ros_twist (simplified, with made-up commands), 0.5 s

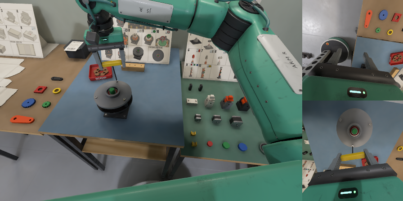R 561 76 191, 1 -1 -100, -6 100 -1, 71. L 400 398 236, 0 0 -100, 96 -27 0, 70. Base. Camera 131 -8 485, 63 -9 -77, -14 -99 0

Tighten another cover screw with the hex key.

right_twist: {linear: {x: -0.001, y: -0.002, z: -0.013}, angular: {x: -0.01, y: 0.01, z: 1.60}}
right_gripper: {position: 0.061}
left_twist: {linear: {x: 0.000, y: 0.000, z: 0.000}, angular: {x: 0.00, y: 0.00, z: 0.00}}
left_gripper: {position: 0.070}
cmd_vel: {linear: {x: 0.000, y: 0.000}, angular: {z: 0.000}}
